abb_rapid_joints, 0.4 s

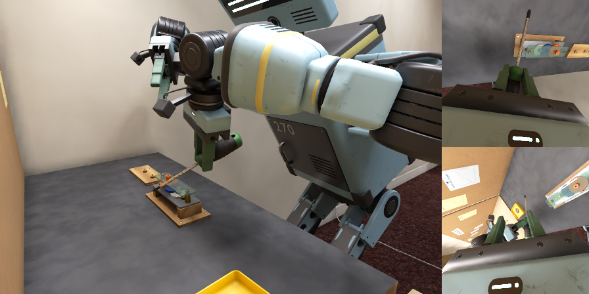R joints 142 33 -87 107 -82 53 108, 518 14 293, 35 64 -69, -31 -61 -72, 46. L joints 120 45 -74 110 -76 89 68, 470 150 159, -4 -30 -95, 4 -95 30, 26. Torso joints 361. Base. Camera 658 642 322, -41 -88 -25, -91 42 -2
T_ROB_R: MoveAbsJ [141.9,32.7,-87.4,107.0,-81.8,53.3,107.6], vmax, fine, tool0;
T_ROB_R: g_MoveTo 45.8;
T_ROB_L: MoveAbsJ [119.8,45.4,-74.4,109.8,-75.5,89.5,67.9], vmax, fine, tool0;
T_ROB_L: g_MoveTo 26.3;
Set_torso [361.4];
Set_base [0.0,0.0,0.0];

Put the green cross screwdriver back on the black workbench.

T_ROB_L: MoveAbsJ [117.8,51.1,-74.0,117.5,-76.9,86.7,52.5], vmax, fine, tool0;
T_ROB_L: g_MoveTo 0.1;
Set_base [-0.1,-0.1,0.0];
